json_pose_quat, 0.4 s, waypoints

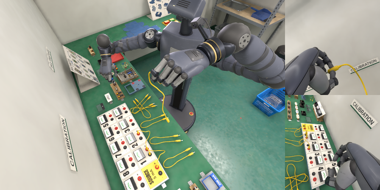R 468 -243 371, -8 19 -98, 93 37 0, 12, tips 18 28 106, 17 66 108, 6 43 74, -10 41 66, -21 39 60. L 602 125 676, 49 -44 -75, -72 28 -63, 0, tips 18 -36 105, 19 -56 107, 6 -45 63, -10 -43 56, -22 -42 51. Base. Camera 823 254 975, -45 -38 -81, -55 83 -9
{"right": {"position": [0.468, -0.243, 0.371], "rotation": [0.085, -0.558, -0.824, -0.058], "gripper": 0.012, "thumb": [0.018, 0.028, 0.106], "index": [0.017, 0.066, 0.108], "middle": [0.006, 0.043, 0.074], "ring": [-0.010, 0.041, 0.066], "little": [-0.021, 0.039, 0.060]}, "left": {"position": [0.602, 0.125, 0.676], "rotation": [0.100, -0.495, 0.795, -0.336], "gripper": 0.000, "thumb": [0.018, -0.036, 0.105], "index": [0.019, -0.056, 0.107], "middle": [0.006, -0.045, 0.063], "ring": [-0.010, -0.043, 0.056], "little": [-0.022, -0.042, 0.051]}, "base": [0.000, 0.000, 0.000]}

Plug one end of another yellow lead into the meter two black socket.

{"right": {"position": [0.468, -0.247, 0.371], "rotation": [0.086, -0.558, -0.823, -0.060], "thumb": [0.018, 0.027, 0.106], "index": [0.018, 0.067, 0.107], "middle": [0.006, 0.044, 0.075], "little": [-0.021, 0.039, 0.059]}, "left": {"position": [0.602, 0.119, 0.676], "rotation": [0.099, -0.491, 0.797, -0.336], "thumb": [0.019, -0.054, 0.095], "index": [0.024, -0.037, 0.092], "middle": [0.006, -0.045, 0.062], "ring": [-0.011, -0.043, 0.055]}, "base": [0.000, 0.000, -0.139]}
